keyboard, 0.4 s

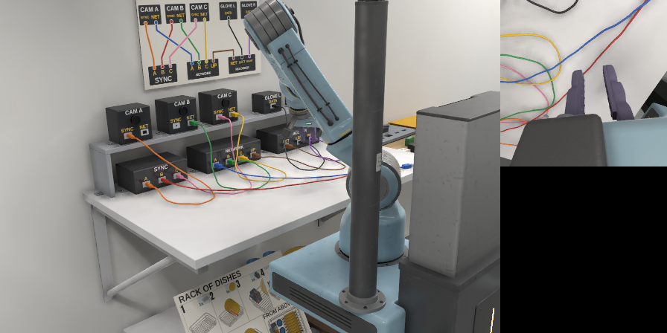R 151 395 1518, 14 91 39, 94 0 -35, 22. Base. Camera 1401, -1 30 95, 100 4 0

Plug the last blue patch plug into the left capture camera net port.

> d91 f16 w29 e10
